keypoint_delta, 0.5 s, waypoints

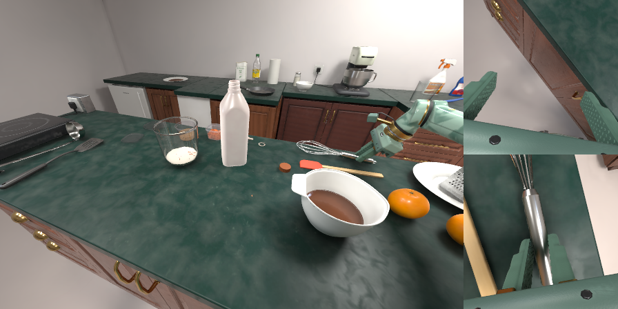R 486 360 515, -29 91 30, 37 -19 91, 19. L -481 183 99, -20 84 50, 93 0 36, 102. Base. Head -19 34. Camera 438, 0 56 83, 100 0 0

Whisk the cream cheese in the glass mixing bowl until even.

R500438500506496519492503483 L500500500 B500500500 E500500
